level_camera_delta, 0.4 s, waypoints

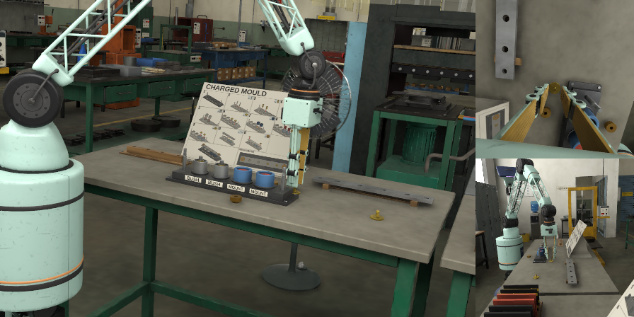R 207 431 1633, 0 100 0, -44 0 -90, 35. Base. Camera 481, 2 23 97, 100 -8 0

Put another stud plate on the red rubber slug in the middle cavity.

R500518500500500500500 B500501500
